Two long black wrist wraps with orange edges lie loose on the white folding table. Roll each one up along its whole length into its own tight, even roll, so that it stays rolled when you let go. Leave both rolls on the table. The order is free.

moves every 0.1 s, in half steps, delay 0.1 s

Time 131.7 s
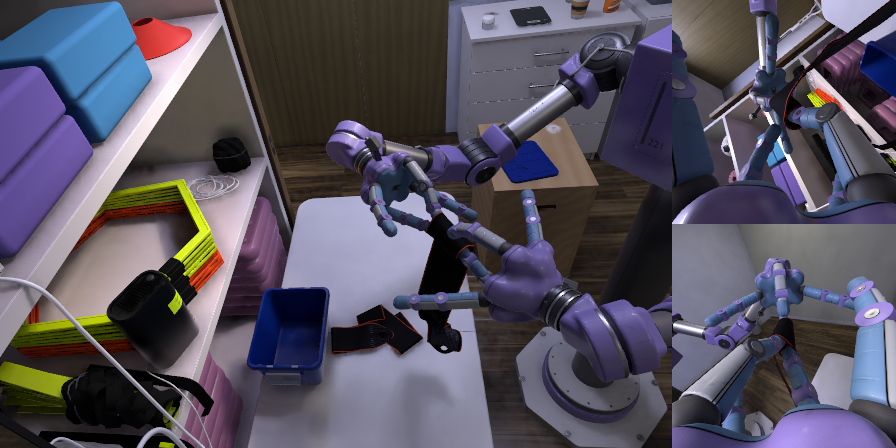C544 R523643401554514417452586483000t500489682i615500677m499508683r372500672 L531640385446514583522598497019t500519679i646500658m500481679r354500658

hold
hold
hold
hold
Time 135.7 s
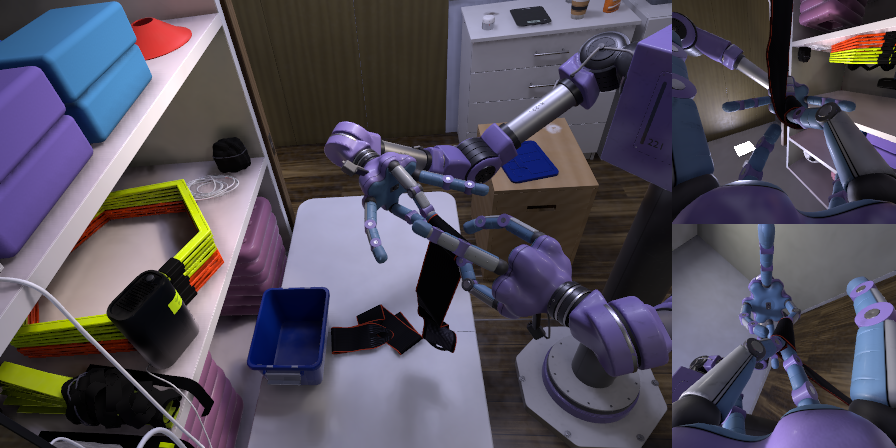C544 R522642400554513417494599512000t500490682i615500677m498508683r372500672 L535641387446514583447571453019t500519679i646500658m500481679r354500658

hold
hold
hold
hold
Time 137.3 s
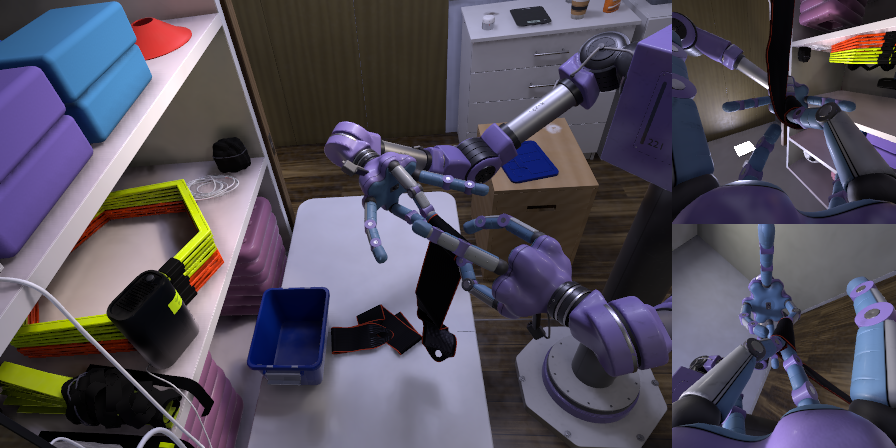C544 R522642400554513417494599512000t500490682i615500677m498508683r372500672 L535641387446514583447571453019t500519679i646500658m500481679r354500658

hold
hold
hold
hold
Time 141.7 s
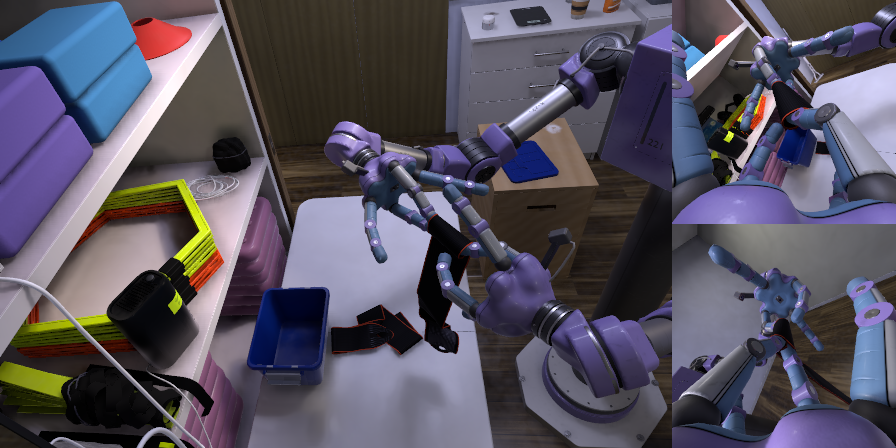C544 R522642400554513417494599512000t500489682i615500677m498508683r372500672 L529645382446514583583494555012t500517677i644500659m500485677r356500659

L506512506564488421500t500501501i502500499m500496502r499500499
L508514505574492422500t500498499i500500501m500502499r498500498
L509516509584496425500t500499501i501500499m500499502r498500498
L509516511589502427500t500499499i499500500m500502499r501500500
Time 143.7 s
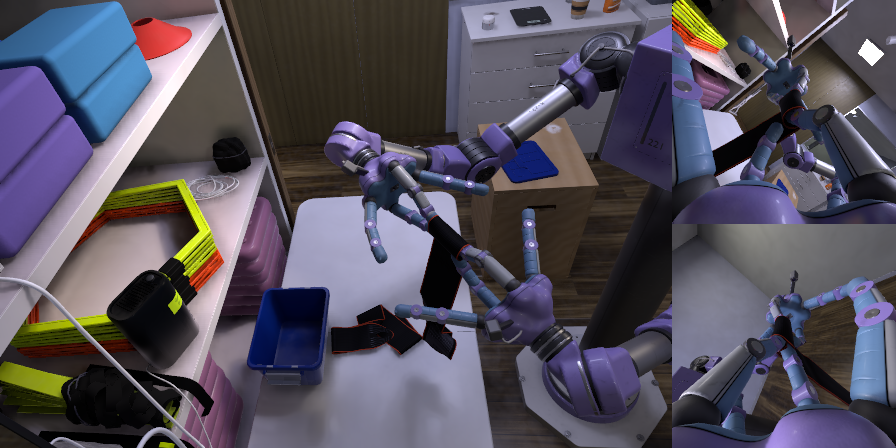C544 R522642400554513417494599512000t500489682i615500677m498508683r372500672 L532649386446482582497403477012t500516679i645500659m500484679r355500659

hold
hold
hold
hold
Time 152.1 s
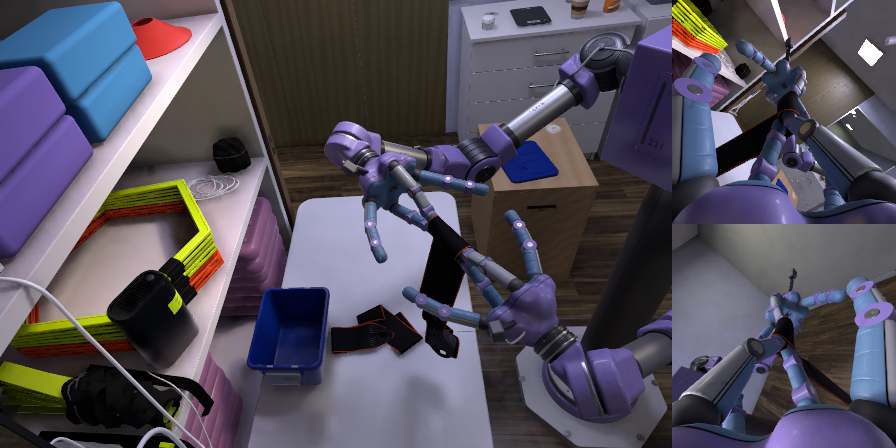C544 R522642400554513417494599512000t500489682i615500677m498508683r372500672 L533648384446482582497403477000t500509683i615500677m500492683r384500677

Rt500499496i524500485m502504497
Rt500497498i521500487m502507497r485500488
Rt500497498i514500490m502508497r485500488
Rt500496500i509500493m501506498
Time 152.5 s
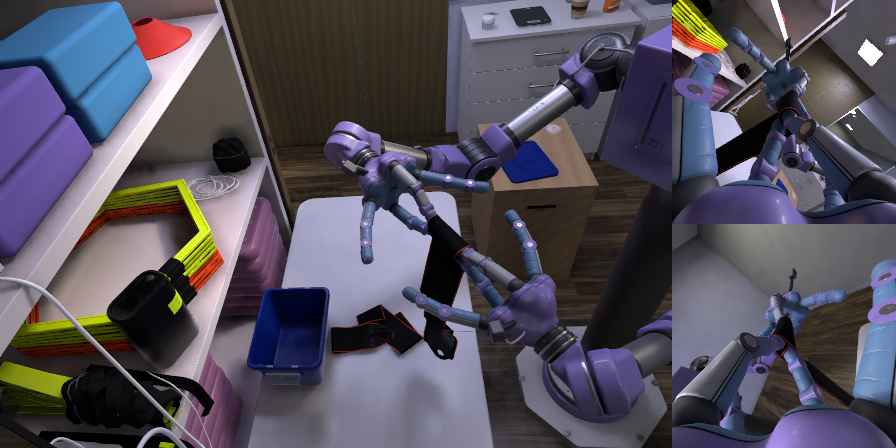C544 R522642400554513417494599512002t500489679i636500665m499510680r367500668 L533648384446482582497403477000t500509683i615500677m500492683r384500677

Ri506500495m500505499
hold
Rt500499500m500501500
Rt500503498i497500502m500495498r502500501
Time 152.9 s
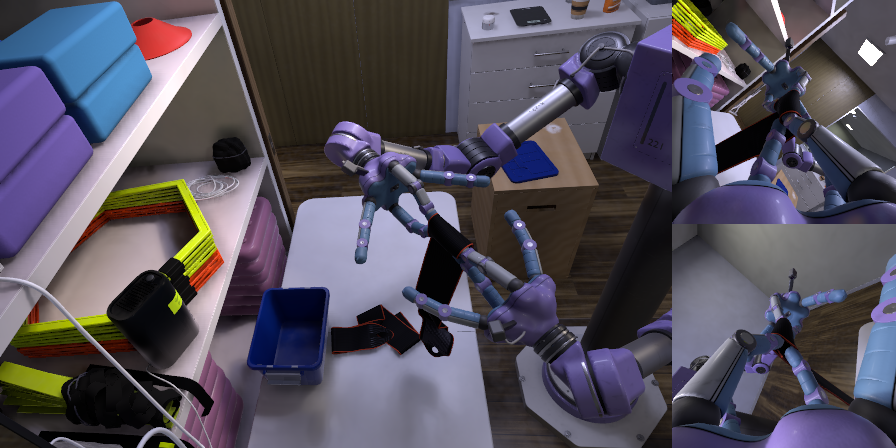C544 R522642400554513417494599512011t500486678i646500657m500516678r354500658 L533648384446482582497403477000t500509683i615500677m500492683r384500677

Rt500507497i493500506m500490496r506500505
Ri492500506r508500506
Ri492500506r508500506
Ri492500506r508500506
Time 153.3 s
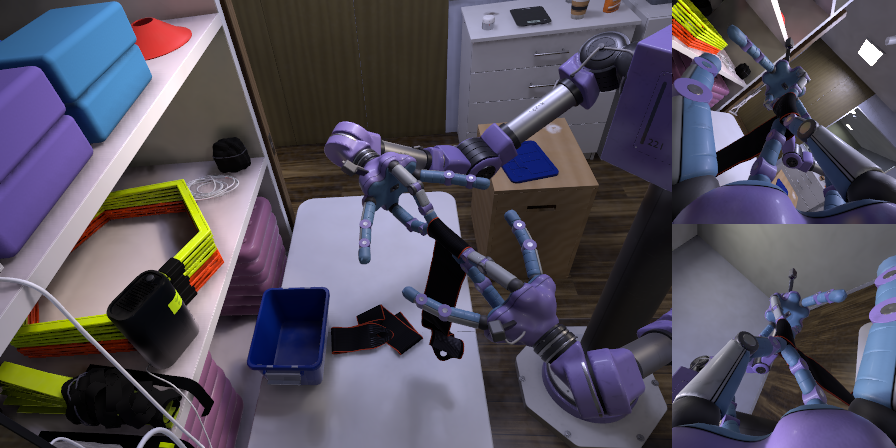C544 R522642400554513417494599512000t500491676i639500663m500508675r360500663 L533648384446482582497403477000t500509683i615500677m500492683r384500677

Ri492500505r508500506
Ri492500505r508500505
Rt500501500i492500505m500498499r508500505
R500500500500500502500t500500501i492500505m500499500r508500505
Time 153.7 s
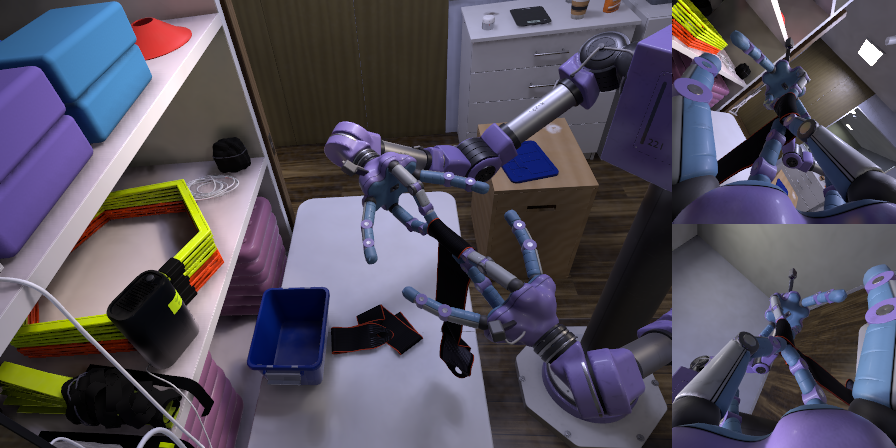C544 R522642400554513417494599512000t500491676i630500669m500508675r370500669 L533648384446482582497403477000t500509683i615500677m500492683r384500677

R504498500489498517500i493500504r508500505
R508496497477494536500i494500503m500499500
R508498499462490557500t500499500i499500500m500500501r501500500
R508502503454488572500i505500498m500501501r495500497
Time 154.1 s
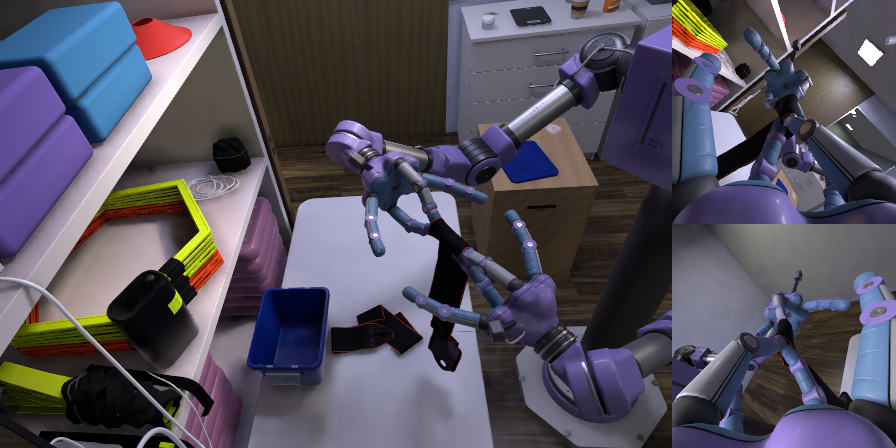C544 R523642400554514417476597501000t500491677i622500674m500509676r378500674 L533648385446482582497403477000t500509683i615500677m500492683r384500677

R506504506448486578500t500498501i509500495m500502501r491500494
R506506506448486580500i511500494m500502501r489500493
R504508504448486580500i510500493m500503501r490500493
R504508504448486578500t500499501i509500494r491500494
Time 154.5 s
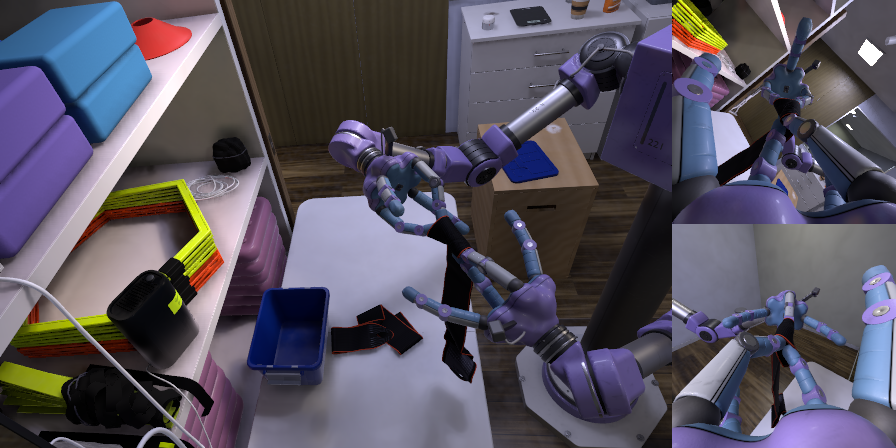C544 R524643401554514417430562465001t500489678i631500669m500510677r369500668 L533648384446482582497403477000t500509683i615500677m500492683r384500677

R504508504446486578500i507500495m500502501r493500495
R502510502446486580500i506500496r494500496
R500510502448488580500t500499500i504500497r496500497
R498510500450488578500i503500498r497500497
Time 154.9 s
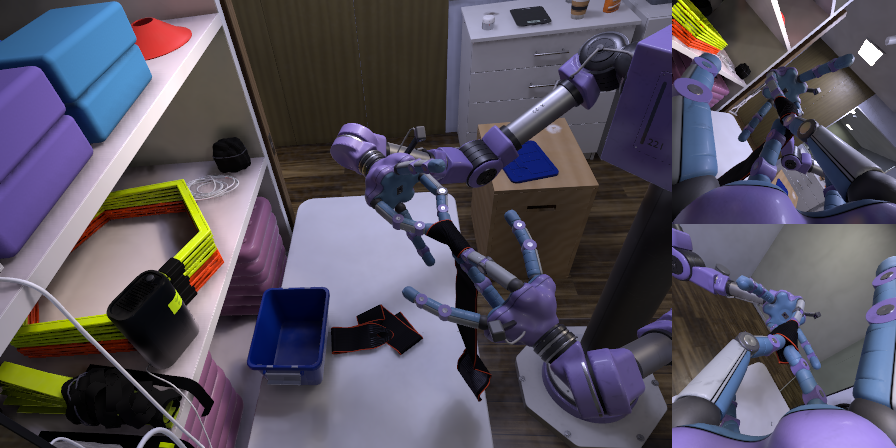C544 R525645402554513417417495445004t500489678i641500662m500512678r360500662 L533648385446482582497403477000t500509683i615500677m500492683r384500677

R496510498450488578500i502500498r498500498
R494510498450486578500i503500497r498500498
R494508496450486578500r498500499
R494506496450488576500i501500499
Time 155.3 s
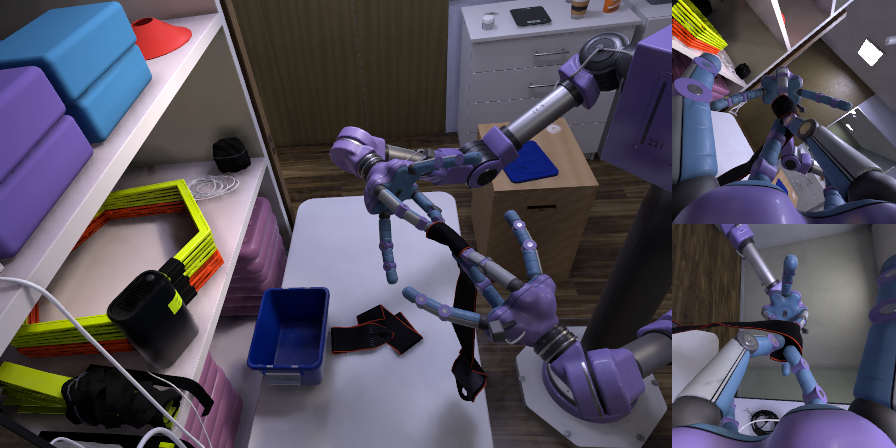C544 R524647402554514417443433452005t500488678i643500660m500513678r358500660 L533648384446482582497403477000t500509683i615500677m500492683r384500677

R494506496450488576500
R492506497450488576500
R492502495455488570500
R494502494463492559500
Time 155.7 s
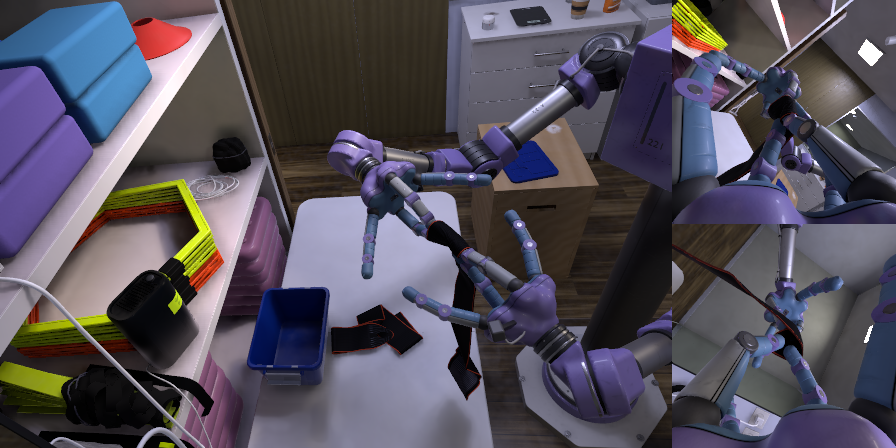C544 R523648401554513417488403477005t500488678i644500659m500513678r356500660 L533648385446482582497403477000t500509683i615500677m500492683r384500677

R496500496475494540500
R498500500489498517500
hold
hold
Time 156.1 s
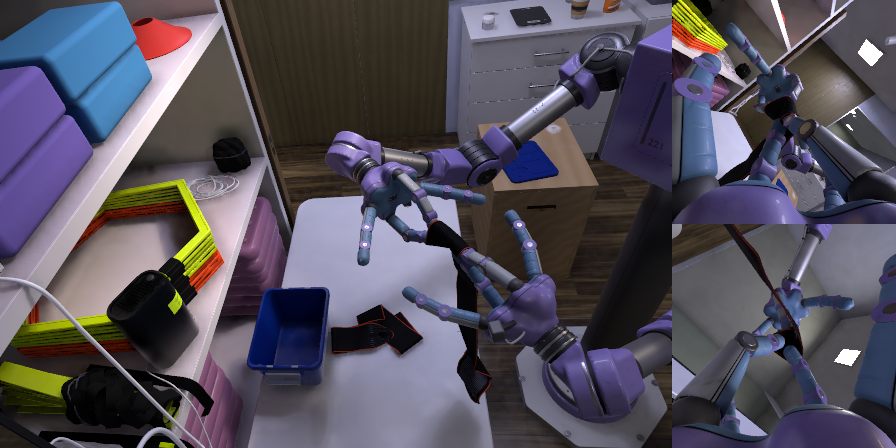C544 R522648400554514417519402496005t500488678i644500659m500513678r356500660 L533648384446482582497403477000t500509683i615500677m500492683r384500677

R500500500500500500500
hold
hold
hold
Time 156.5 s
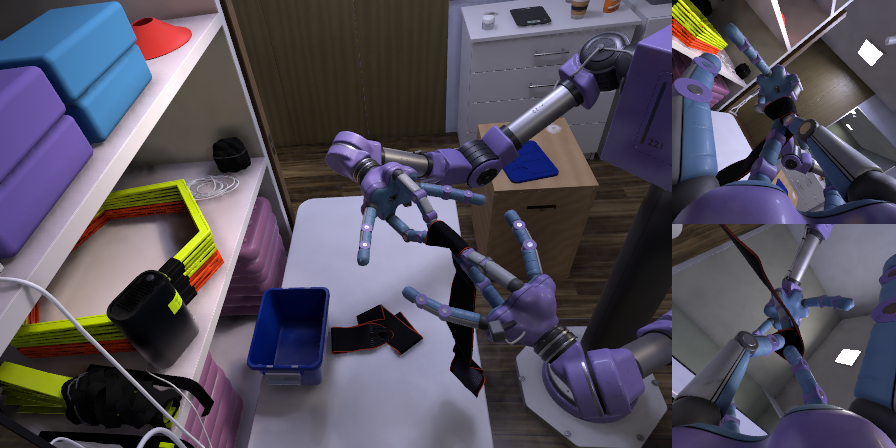C544 R522648400554514417519402496005t500488678i644500659m500513678r356500660 L533648385446482582497403477000t500509683i615500677m500492683r384500677

hold
hold
hold
hold
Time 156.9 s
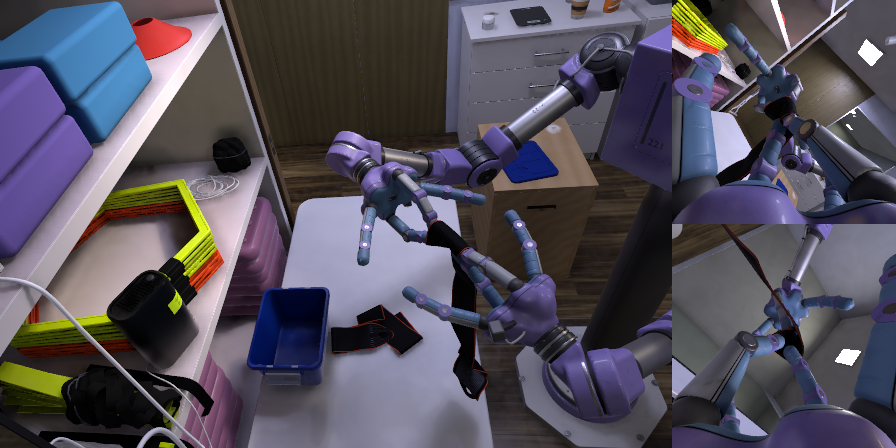C544 R522648400554514417519402496005t500488678i644500659m500513678r356500660 L533648385446482582497403477000t500509683i615500677m500492683r384500677

hold
hold
hold
hold
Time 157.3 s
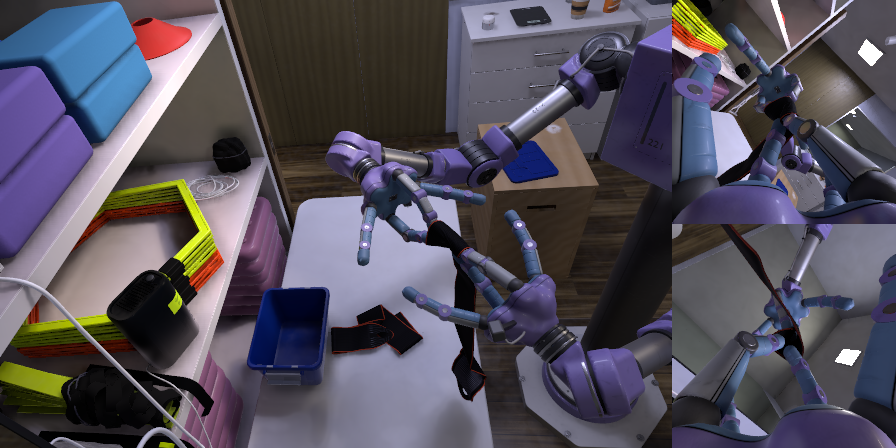C544 R522648400554514417519402496005t500488678i644500659m500513678r356500660 L533648384446482582497403477000t500509683i615500677m500492683r384500677

hold
hold
hold
hold
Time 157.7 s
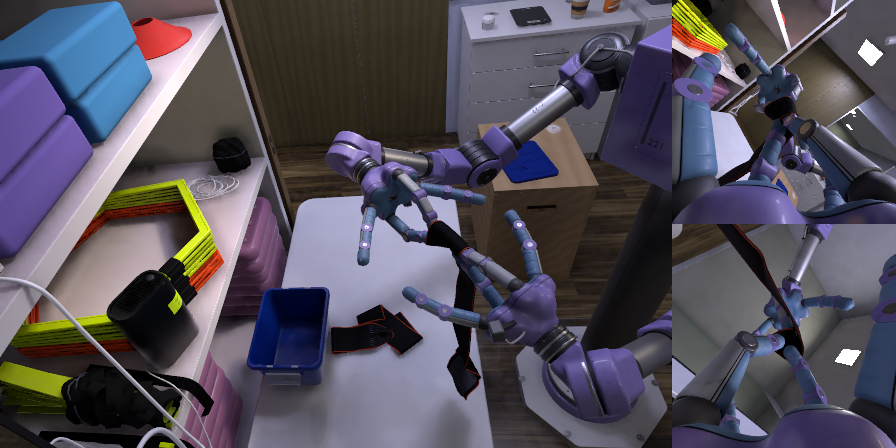C544 R522648400554514417519402496005t500488678i644500659m500513678r356500660 L533648384446482582497403477000t500509683i615500677m500492683r384500677

hold
hold
hold
hold
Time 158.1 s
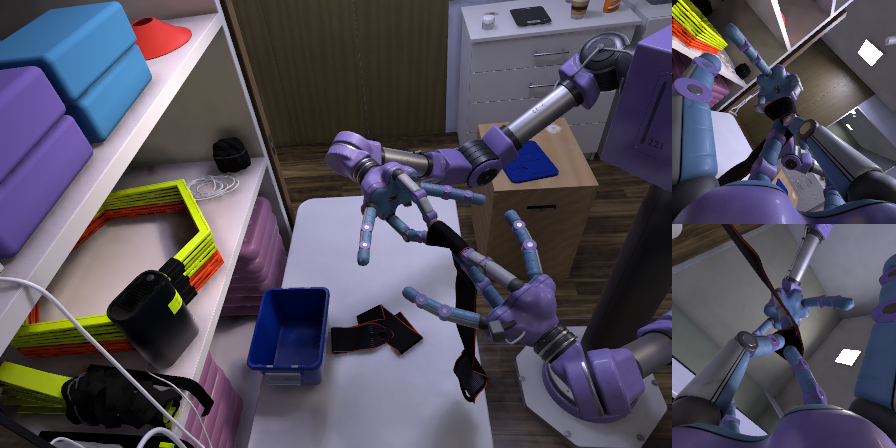C544 R522648400554514417519402496005t500488678i644500659m500513678r356500660 L533648384446482582497403477000t500509683i615500677m500492683r384500677

hold
hold
hold
hold
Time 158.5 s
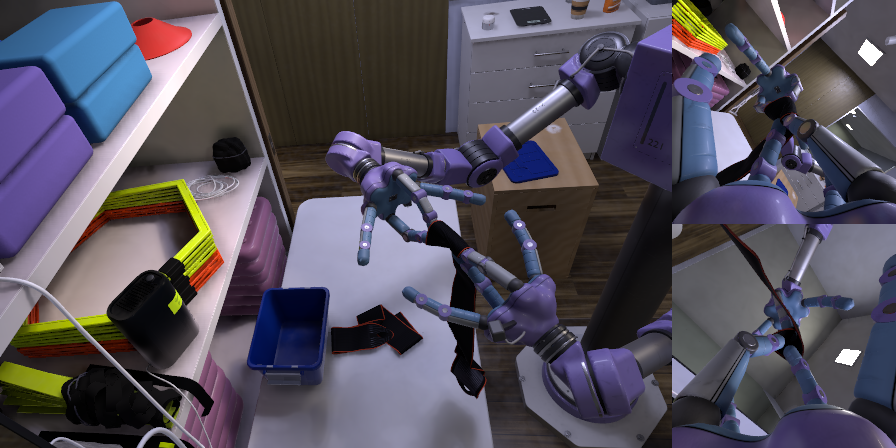C544 R522648400554514417519402496005t500488678i644500659m500513678r356500660 L533648384446482582497403477000t500509683i615500677m500492683r384500677

hold
hold
hold
hold
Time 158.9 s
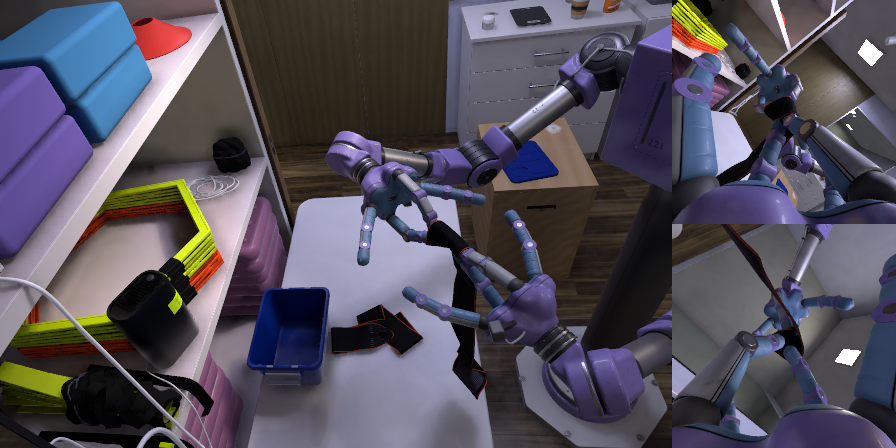C544 R522648400554514417519402496005t500488678i644500659m500513678r356500660 L533648384446482582497403477000t500509683i615500677m500492683r384500677

hold
hold
hold
hold
